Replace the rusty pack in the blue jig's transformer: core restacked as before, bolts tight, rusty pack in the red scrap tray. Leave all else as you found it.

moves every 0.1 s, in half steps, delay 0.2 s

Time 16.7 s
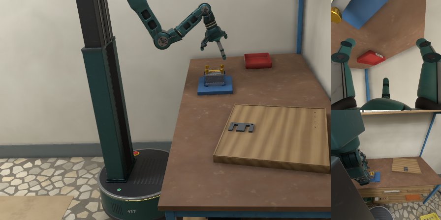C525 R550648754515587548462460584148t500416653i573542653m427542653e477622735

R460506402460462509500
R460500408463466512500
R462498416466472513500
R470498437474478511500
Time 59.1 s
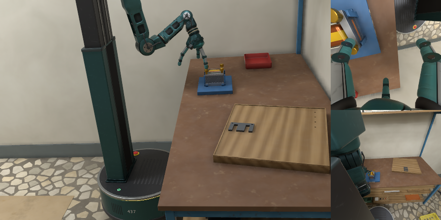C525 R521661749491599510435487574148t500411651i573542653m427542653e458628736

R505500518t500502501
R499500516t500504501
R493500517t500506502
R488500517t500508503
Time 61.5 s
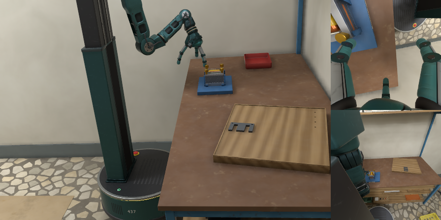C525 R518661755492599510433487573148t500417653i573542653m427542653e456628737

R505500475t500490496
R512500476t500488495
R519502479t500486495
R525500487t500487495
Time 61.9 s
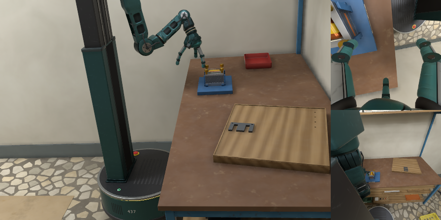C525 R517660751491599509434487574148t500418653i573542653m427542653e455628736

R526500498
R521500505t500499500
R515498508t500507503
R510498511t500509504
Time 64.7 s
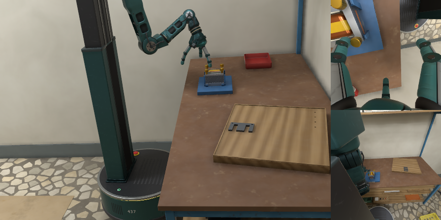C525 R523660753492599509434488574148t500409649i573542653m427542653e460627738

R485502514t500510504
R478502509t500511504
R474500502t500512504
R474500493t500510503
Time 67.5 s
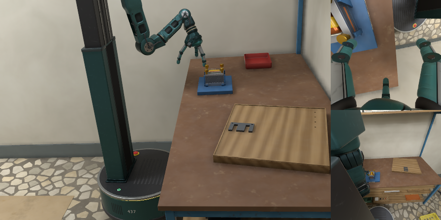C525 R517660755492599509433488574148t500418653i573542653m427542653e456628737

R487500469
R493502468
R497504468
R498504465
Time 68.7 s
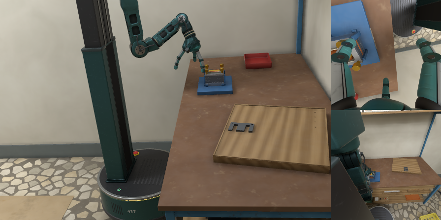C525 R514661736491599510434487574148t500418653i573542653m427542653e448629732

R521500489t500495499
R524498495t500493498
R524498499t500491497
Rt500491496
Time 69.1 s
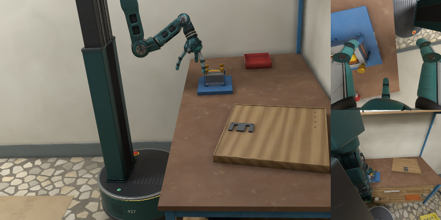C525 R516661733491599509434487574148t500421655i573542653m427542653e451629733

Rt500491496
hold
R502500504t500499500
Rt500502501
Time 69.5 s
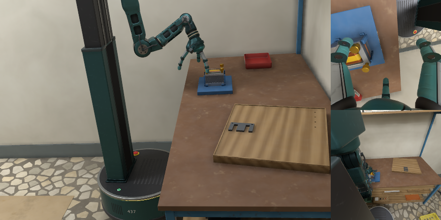C525 R519661733491599509434487574148t500410650i573542653m427542653e452629733

Rt500503502
R497500499t500505502
R496500502t500505502
Rt500506502
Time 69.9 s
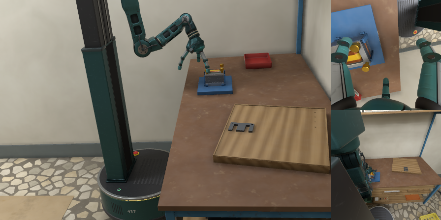C525 R519661733492599509434488574148t500410651i573542653m427542653e452629733

Rt500507503
Rt500508503
R499500503t500508503
R505500506t500509503
R510500511t500509503
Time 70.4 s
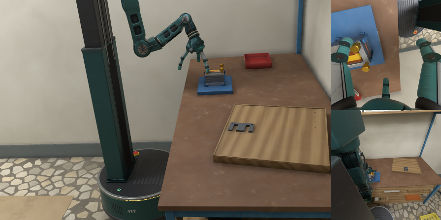C525 R519661733492599509434488574148t500412651i573542653m427542653e452629733

R511500517t500509503
R508500521t500510503
R501500524
R495500525t500512504
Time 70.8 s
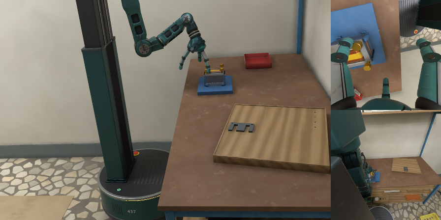C525 R521661735492599509434488574148t500412651i573542653m427542653e454628733

R488500524t500514505
R480500519
R473500509t500514505
R474500502
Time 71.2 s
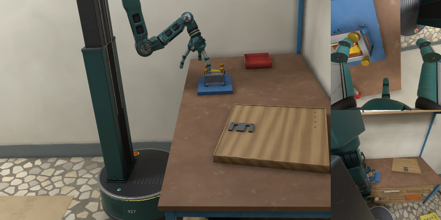C525 R520661739492599509433488573148t500419654i573542653m427542653e454628734

R480500496t500497499
R487500491t500491497
R489502487t500491497
R493500486t500494498
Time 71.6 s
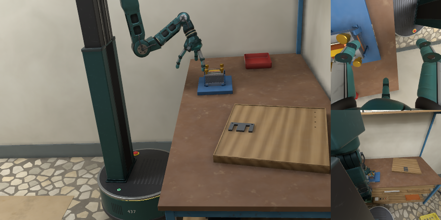C525 R515661739492599509433488574148t500422655i573542653m427542653e450629733

R498500483
R504500480t500495498
R511500481
R517500485t500492497
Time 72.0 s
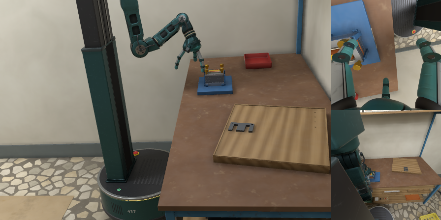C525 R514661736492599510433487573148t500421654i573542653m427542653e448629732

R522500491t500492497
R525500496t500491497
R525498505
R524498512
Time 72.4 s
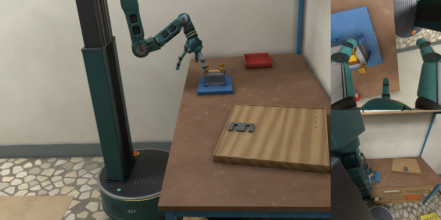C525 R517661733491599509435487575148t500415652i573542653m427542653e451629733

R515500517
R506500517t500502501
R500500518t500504502
R496500518t500506502
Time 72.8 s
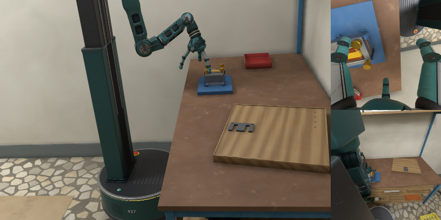C525 R521661736492599509434488574148t500408650i573542653m427542653e454628733

R488500517t500508503
R483500515t500510504
R479500511t500513505
R473500505t500514505
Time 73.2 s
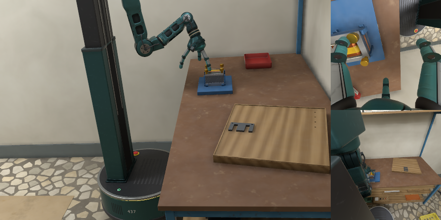C525 R520661739492599509433488573148t500407649i573542653m427542653e454628734

R470500495t500513504
R473500487
R485500483t500500501
R494502483t500495499
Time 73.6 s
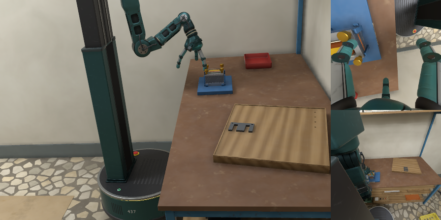C525 R515661739492599509433488573147t500422654i573542653m427542653e450629733

R501502484t500494498
R504500482t500495498
R509498482t500494498
R515498486t500492497
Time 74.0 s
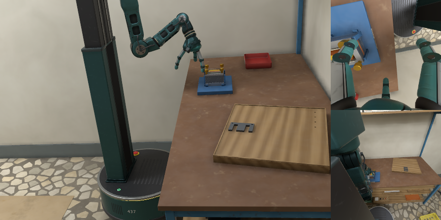C525 R515661736491599510433487574147t500422654i573542653m427542653e449629732

R522500491t500491497
R525500496t500490497
R527498504t500490497
R525498514t500493497
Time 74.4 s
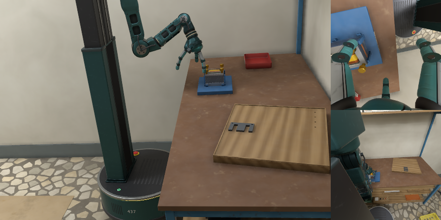C525 R517661733491599509435487575148t500416653i573542653m427542653e451629733

R518500518t500499499
R507500519t500502500
R500498518t500505502
R493498517t500507503
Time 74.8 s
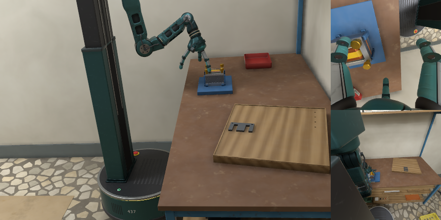C525 R521661736492599509434488574148t500408649i573542653m427542653e454628733

R488500517t500509504
R483500515t500511504
R476500510t500513505
R472502503t500514505
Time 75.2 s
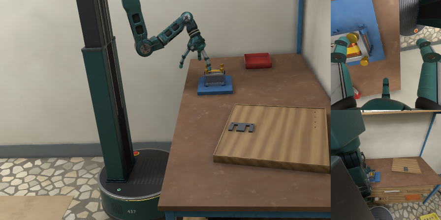C525 R520661739492599509433488573148t500407649i573542653m427542653e454628734

R471502492t500512505
R474502484t500508503
R485500483t500500501
R495500485t500495498
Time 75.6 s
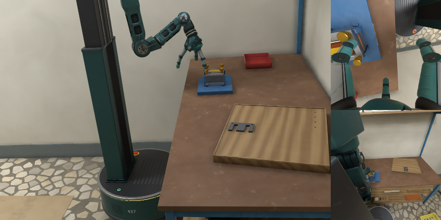C525 R515661739492599509433488573147t500422655i573542653m427542653e450629733

R501500484t500494498
R505500484
R512500483t500494498
R517500485t500492497
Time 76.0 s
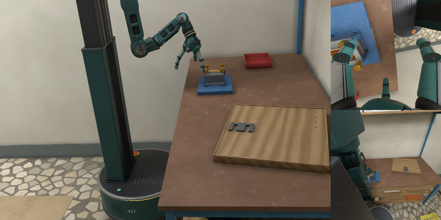C525 R515661736491599509434487574148t500421654i573542653m427542653e449629732

R522500491t500491497
R526498498
R526498507t500491497
R523498515
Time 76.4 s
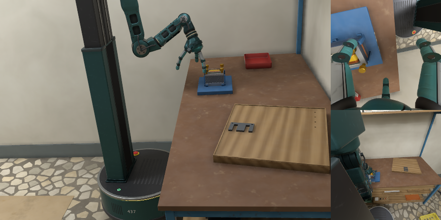C525 R517661733491599509435487575148t500415653i573542653m427542653e451629733

R516498519t500499499
R507500519t500503501
R498500519t500505501
R493500517t500507502
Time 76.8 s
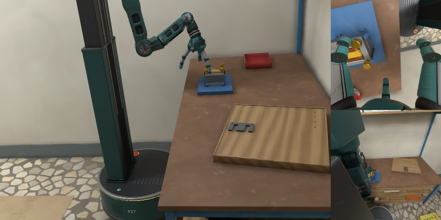C525 R521661736492599509434488574148t500408649i573542653m427542653e454628733

R488500517t500509503
R483500515t500511505
R476498510t500513505
R471500501t500514506
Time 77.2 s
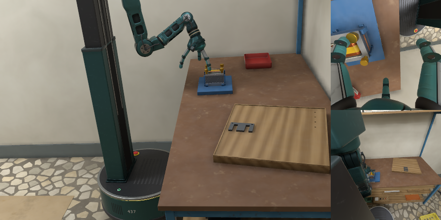C525 R520661739492599509433488573148t500408649i573542653m427542653e454628734

R471502492t500511504
R476502483
R488500481t500498499
R496500484t500494498
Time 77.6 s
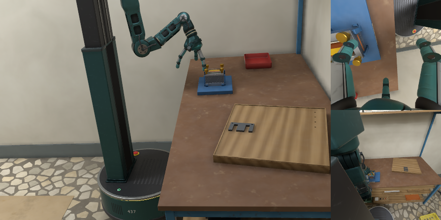C525 R515661739492599509433488573147t500422654i573542653m427542653e450629733

R502500486
R505500484t500495499
R512500483t500493498
R517498485t500492498
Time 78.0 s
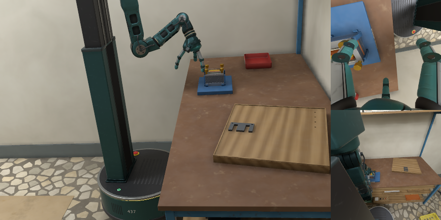C525 R515661736491599509433487574148t500421654i573542653m427542653e449629732

R523498493t500492497
R526498498t500491497
Rt500492497
R512500505
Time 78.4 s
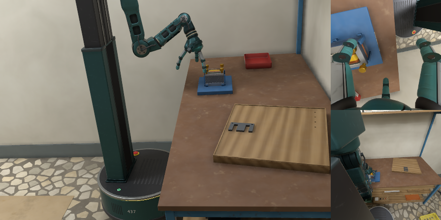C525 R517661733491599509435487575148t500415652i573542653m427542653e452629733

Rt500500499
Rt500502500
R501498502t500504501
R505498506t500504502
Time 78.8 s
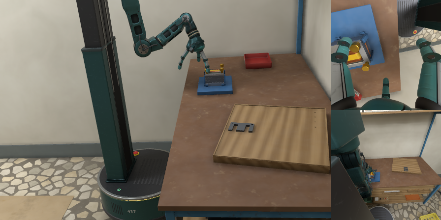C525 R519661733492599509434487574148t500410650i573542653m427542653e452629733

R510500511t500505502
R511500517t500506502
R506500521t500507503
R499500521t500509503
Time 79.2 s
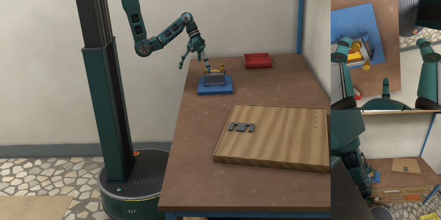C525 R521661735492599509434488574148t500410650i573542653m427542653e454628733

R492500520t500510504
R484500517t500512505
R478500513t500513505
R472500507t500513505
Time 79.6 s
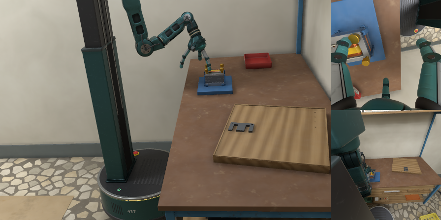C525 R521660739493599509433488573148t500411650i573542653m427542653e454628734

R470502499
R475502490
R485500488t500495498
R493500486t500493497
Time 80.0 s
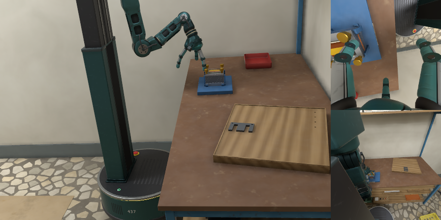C525 R516660739492599509433488573146t500423655i573542653m427542653e450629733

R497500486
R501500484t500496499
R506500481t500494499
R513500482t500493498
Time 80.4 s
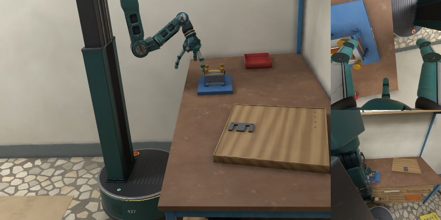C525 R515660736492599510433487573148t500421654i573542653m427542653e449629732

R520500486t500492497
R524500495t500492497
R525498501t500491496
R525498510t500492497
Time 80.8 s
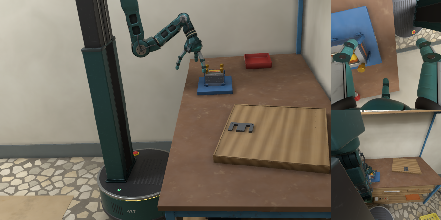C525 R516661733491599509435487574148t500418654i573542653m427542653e451629733

R521498516
R512500519t500501500
R505500518t500504501
R497500517t500505502
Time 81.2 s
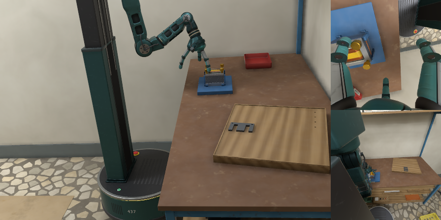C525 R521660735492599509434488574148t500408649i573542653m427542653e454628733

R491500518t500507503
R486500516t500509504
R479500513t500512505
R474500506t500513505
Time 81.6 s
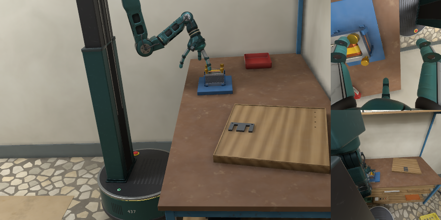C525 R521660739492599509433488573148t500407649i573542653m427542653e454628734

R470500499t500514506
R470502490t500512504
R476502483
R488500481t500498499
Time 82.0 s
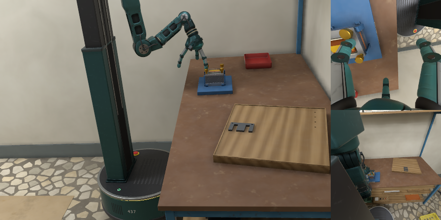C525 R516660740492599509432488572148t500421654i573542653m427542653e450629733

R498500483t500494498
R504500485t500494498
R508500485t500495499
R512498485t500493498
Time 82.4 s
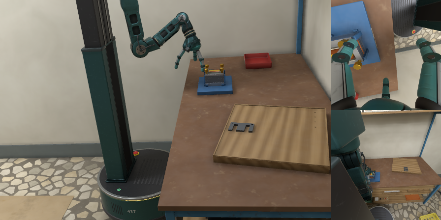C525 R515660736491599510433487574148t500421654i573542653m427542653e449629732

R520498486t500492497
R525500492t500491497
R528500502t500490496
R526498512t500491497
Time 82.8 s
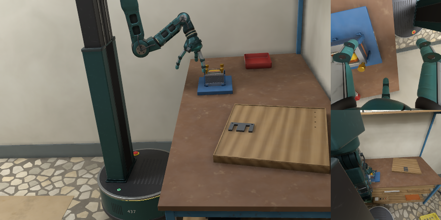C525 R517660733491599509435487574148t500419654i573542653m427542653e451629733

R520498517
R509500518t500501500
R502500517t500503501
R495498516t500505502
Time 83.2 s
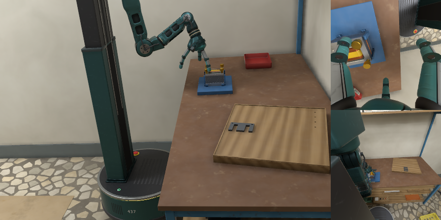C525 R521660736492599509434488574148t500409650i573542653m427542653e455628733

R490498516t500506502
R485500514t500508503
R479500511t500509504
R474500502t500508503
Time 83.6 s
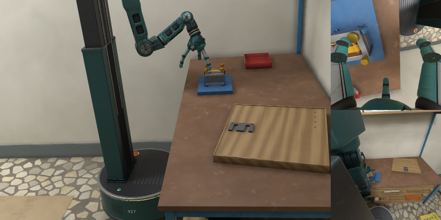C525 R520660739492599509433488573148t500411650i573542653m427542653e454628734

R477500494
R483500488
R489500487t500498499
R493500486t500497499
